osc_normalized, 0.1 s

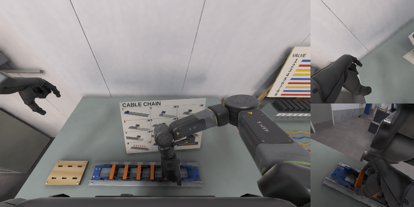R 157 -104 59, 5 -32 -95, -100 0 -5, 35, tips 14 12 125, 14 79 125, 6 45 63, -10 42 56, -22 42 51. L 339 401 334, 1 0 -100, -100 1 -1, 48, tips 15 -3 124, 15 -90 126, 7 -43 74, -10 -40 66, -22 -39 60. Base. Head 0 48. Camera 69 3 628, 67 0 -74, 0 -100 0

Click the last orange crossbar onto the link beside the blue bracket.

[0.000, -0.001, -0.008, 0.102, 0.014, 0.014, 0.60, 0.000, 0.000, 0.000, 0.000, 0.000, 0.000, 0.000, 0.000, 0.000, 0.000, 0.000, 0.000, 0.000, 0.000, 0.000, 0.000, 0.000, 0.000, 0.000, 0.000, 0.000, -0.01, 0.000, 0.000, 0.000, 0.000, 0.000, 0.000, 0.000, 0.000, 0.000, 0.000, 0.000, 0.000, 0.000, 0.000, 0.000, 0.000, 0.000, 0.000, 0.000, 0.000]
